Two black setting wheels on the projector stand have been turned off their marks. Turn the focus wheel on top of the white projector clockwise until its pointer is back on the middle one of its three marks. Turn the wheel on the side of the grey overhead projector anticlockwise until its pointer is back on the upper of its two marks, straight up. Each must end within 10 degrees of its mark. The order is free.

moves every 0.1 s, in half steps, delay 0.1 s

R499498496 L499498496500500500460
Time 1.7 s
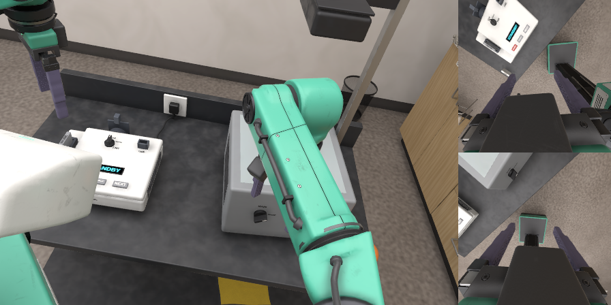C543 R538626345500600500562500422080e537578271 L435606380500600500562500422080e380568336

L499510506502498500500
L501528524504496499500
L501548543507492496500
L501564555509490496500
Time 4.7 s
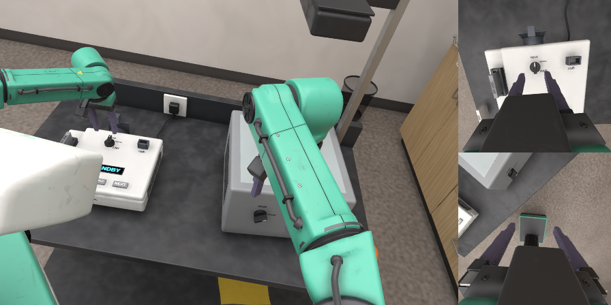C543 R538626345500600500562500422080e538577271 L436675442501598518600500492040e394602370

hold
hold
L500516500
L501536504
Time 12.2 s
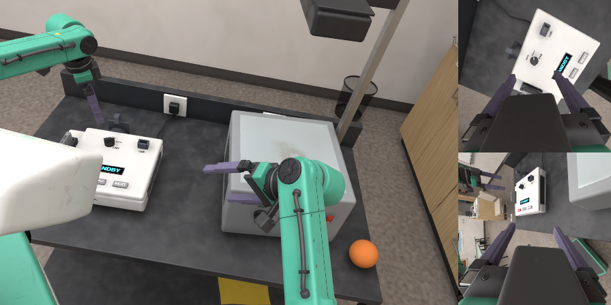C543 R515642373434558548561579489080e540624272 L432659442515599507543500410080e392596369

R566548511543526518500e464588465
R575558499537532513500e461580461
R581570485528536508500e458570458
R580578473522536506500e457562460
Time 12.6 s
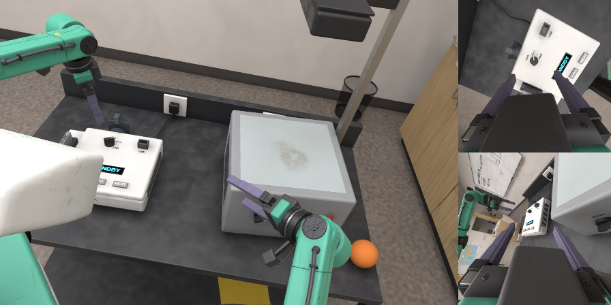C543 R529652376439529574549587507080e533643264 L432659441515599507543500410080e392597369

R574580464516534501500e459552462
R565578460510532498500e462542465
R557570459505528497500e467532470
R543558462502522498500e475524477
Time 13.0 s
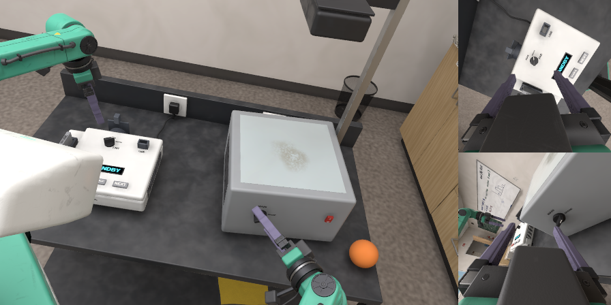C543 R545669369459518589549587505080e525654255 L432659441515599507543500410080e392597369

R531544471500516498500e480516482
R517526482500510498500e488508490
R506510491
R501500496500502500500
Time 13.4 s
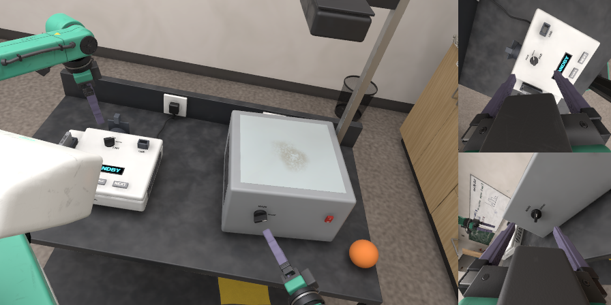C543 R552679363471518594551586500080e520658251 L432659441515599507543500410080e392597369

hold
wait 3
R499498496
R499496494
hold
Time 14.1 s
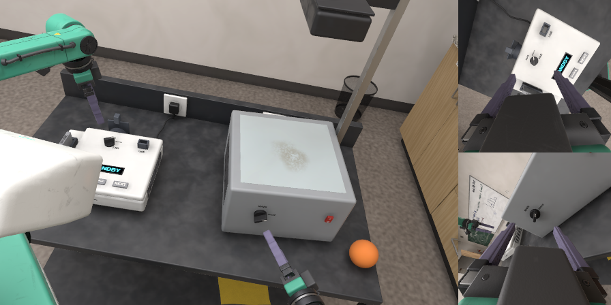C543 R552679363472518594551586499080e520658251 L432659441515599507543500410080e392597369

hold
hold
R493504524502498500460
R488508550
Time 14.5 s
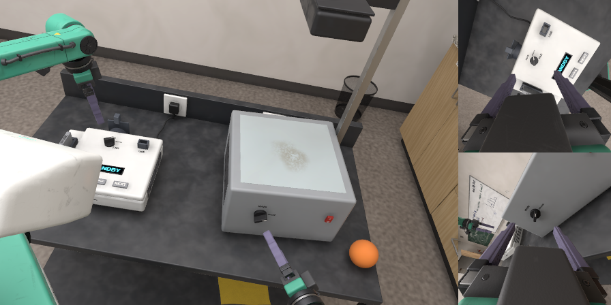C543 R552679363472518594551586499080e520658250 L432659441515599507543500410080e392597369

R483510563
R482510561500500498500
R484508550
R487506537
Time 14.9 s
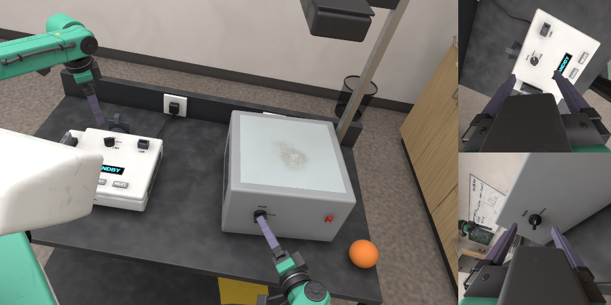C543 R549682376470517594551586501056e521654262 L432659442515599507543500410080e392597369

R491504526
R494502520
R494502511
R497500505
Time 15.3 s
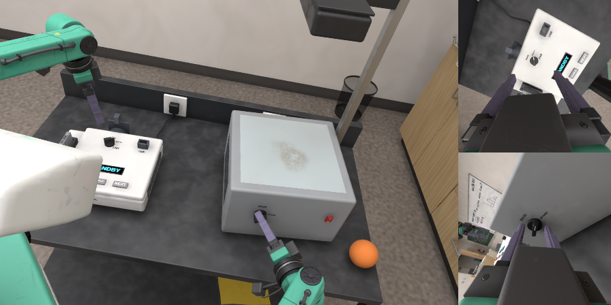C543 R547683383471517594552586501040e521650269 L432659441515599507543500410080e392597369

R498498500
hold
hold
R499498496500500500460
R500498498
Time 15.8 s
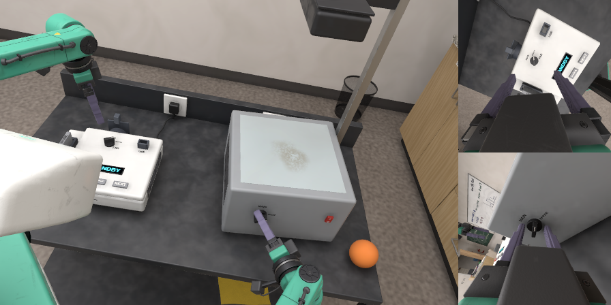C543 R547683383471517594552586500040e521650270 L432659441515599507543500410080e392597369

hold
hold
hold
hold
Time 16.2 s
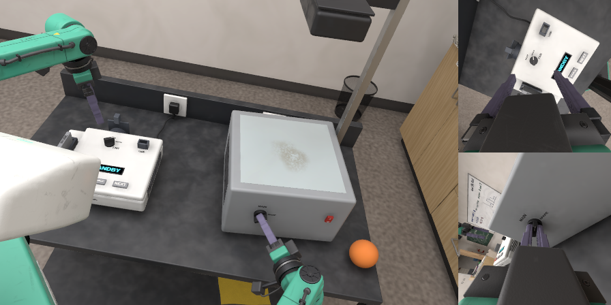C543 R547683383471517594552586500009e521650270 L432659441515599507543500410080e392597369

hold
hold
R498500502500500490500
R498500502501500477500
R498500502502500469500
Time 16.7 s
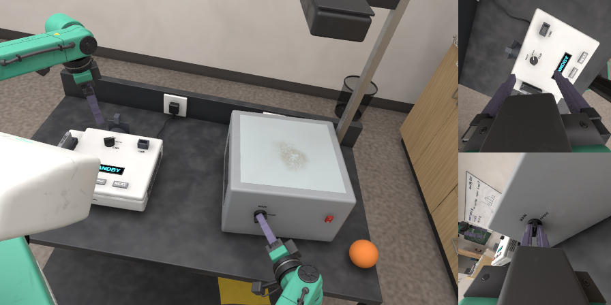C543 R547683383472519594556583500009e521650270 L432659441515599507543500410080e392597369

R498502502500500463500
R498502502500500461500
R498502502500498463500
R498502502502498463500
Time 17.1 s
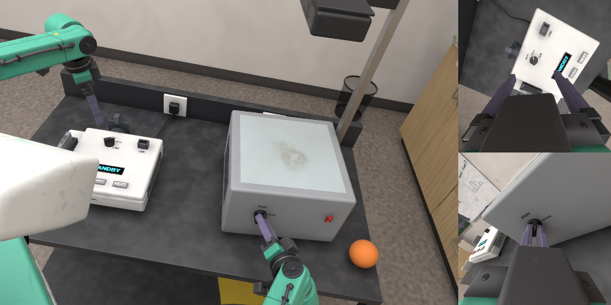C543 R547683383478526594576566500009e519653266 L432659441515599507543500410080e392597369

R498502502502498461500
R500502502502498461500
R500502502502498463500
R500504502502498463500
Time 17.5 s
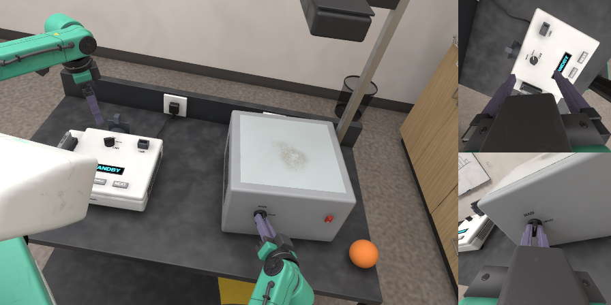C543 R547683383486532594591542500009e518655264 L432659441515599507543500410080e393597369

R500504502502498461500
R500504502502498461500
R500504502502498463500
R500504502502498469500
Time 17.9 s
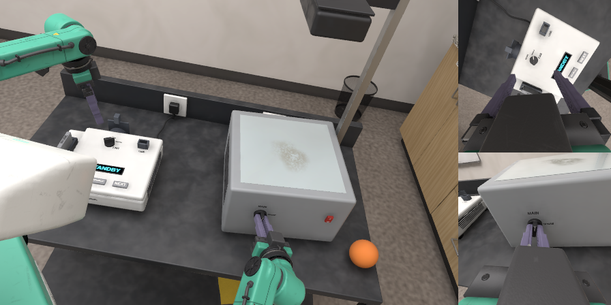C543 R547683383495535594599515500009e516657261 L432659441515599507543500410080e393597369

R500502502503498475500
hold
hold
hold
